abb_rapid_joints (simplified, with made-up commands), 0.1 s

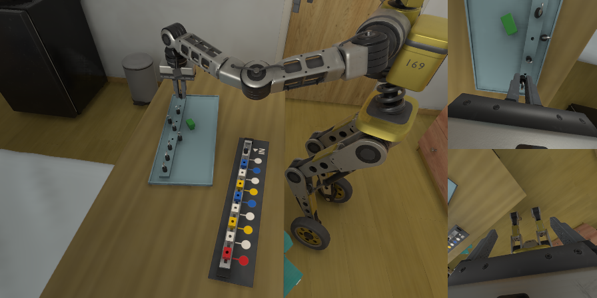R joints 123 18 -87 98 -57 98 -97, 341 -16 300, 0 0 -100, 0 -100 0, 110. L joints 71 45 -50 54 -117 101 -58, 551 432 79, 1 1 -100, 86 51 1, 12. Torso joints 367. Base. Camera -30 984 641, 39 -56 -73, -81 -59 1
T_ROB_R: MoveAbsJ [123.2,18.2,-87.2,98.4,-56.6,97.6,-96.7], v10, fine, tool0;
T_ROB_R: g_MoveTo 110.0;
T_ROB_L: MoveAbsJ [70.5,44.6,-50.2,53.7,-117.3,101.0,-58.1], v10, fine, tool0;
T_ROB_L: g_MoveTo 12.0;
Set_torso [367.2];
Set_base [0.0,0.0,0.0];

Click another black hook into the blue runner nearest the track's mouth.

T_ROB_L: MoveAbsJ [66.1,53.3,-47.7,66.9,-112.7,104.4,-54.6], v600, fine, tool0;
T_ROB_L: g_MoveTo 0.0;
